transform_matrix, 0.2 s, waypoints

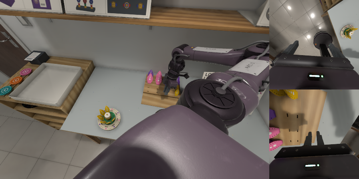R 246 -502 123, -8 25 -97, -74 63 22, 16. L 428 277 423, 0 0 -100, 0 -100 0, 110. Base. Head -45 54. Camera 105 -54 719, 42 -42 -81, -71 -71 0
right matrix: -0.667 -0.741 -0.078 0.246 -0.733 0.634 0.249 -0.502 -0.135 0.223 -0.965 0.123; gripper: 0.016
left matrix: 1.000 0.000 -0.001 0.428 0.000 -1.000 0.001 0.277 -0.001 -0.001 -1.000 0.423; gripper: 0.110
base: 0.000 0.000 0.000
head: -0.786 0.934

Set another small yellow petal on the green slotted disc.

right matrix: -0.787 -0.591 -0.177 0.233 -0.615 0.727 0.305 -0.559 -0.052 0.349 -0.936 0.120
left matrix: 1.000 0.000 -0.002 0.428 0.000 -1.000 -0.001 0.277 -0.002 0.001 -1.000 0.422
head: -0.785 0.934
